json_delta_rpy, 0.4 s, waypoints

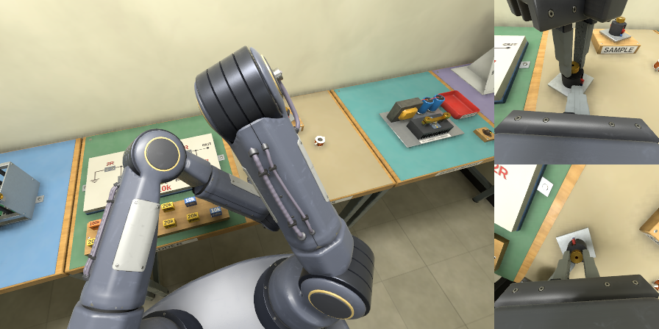R 467 -229 54, 0 1 -100, 54 -84 -1, 22. L 426 -229 23, 84 -22 -49, -26 -97 -1, 0. Camera 39 -27 691, 53 -21 -82, -36 -93 0

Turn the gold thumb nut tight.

{"right": {"position": {"x": 0.4, "y": 0.6, "z": 0.1}, "rotation": {"roll": 0.0, "pitch": 0.1, "yaw": 0.4}, "grip": 0.29}, "left": {"position": {"x": -0.6, "y": 1.0, "z": -5.5}, "rotation": {"roll": 0.3, "pitch": 0.9, "yaw": 0.0}}}
